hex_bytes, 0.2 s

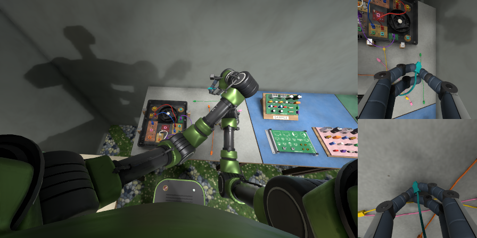R 317 779 416, -6 100 6, -90 -3 -44, 0, tips 0 -11 147, 12 9 144, -12 -3 138. L 183 493 497, -29 87 40, 14 -37 92, 0, tips 0 9 147, 12 -11 144, -12 1 138. Base. Camera 802, 0 85 52, 100 0 0

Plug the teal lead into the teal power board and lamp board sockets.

800800800800800800FFF800800800800800800800800800800800800800800800FFF800800800800800800800800800800800800
